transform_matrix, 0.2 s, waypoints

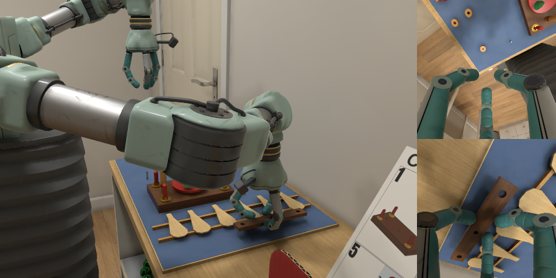R 545 -244 32, 0 0 -100, 0 100 0, 29, tips 0 -26 133, 17 12 131, -18 12 131. L 406 195 267, 0 0 -100, 0 -100 0, 28, tips 0 22 146, 19 -11 147, -19 -11 147. Base. Camera 179 -814 447, 37 87 -32, 92 -39 0
right matrix: -1.000 0.003 -0.001 0.545 0.003 1.000 -0.001 -0.244 0.001 -0.001 -1.000 0.032; gripper: 0.029; thumb: 0.000 -0.026 0.133; index: 0.017 0.012 0.131; middle: -0.018 0.012 0.131
left matrix: 1.000 0.000 0.003 0.406 0.000 -1.000 -0.001 0.195 0.003 0.001 -1.000 0.267; gripper: 0.028; thumb: 0.000 0.022 0.146; index: 0.019 -0.011 0.147; middle: -0.019 -0.011 0.147
base: 0.000 0.000 0.000

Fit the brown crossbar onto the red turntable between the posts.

right matrix: -1.000 0.003 -0.001 0.533 0.003 1.000 0.000 -0.210 0.001 0.000 -1.000 0.083; gripper: 0.014; thumb: 0.000 -0.021 0.130; index: 0.016 0.008 0.130; middle: -0.016 0.009 0.129
left matrix: 1.000 0.000 0.003 0.406 0.000 -1.000 0.000 0.195 0.003 0.000 -1.000 0.267; thumb: 0.000 0.021 0.146
